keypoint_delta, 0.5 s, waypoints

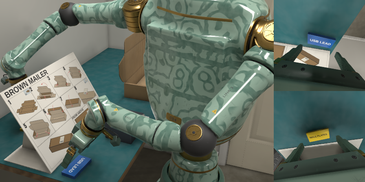R -426 625 1101, 16 99 -5, 28 0 96, 109. L -191 627 836, -44 88 21, -43 0 -90, 110. Base. Camera 688, 0 43 90, 100 -1 0

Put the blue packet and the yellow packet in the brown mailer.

R499552493500500501501499501 L493543504510506494510506494 B500500500
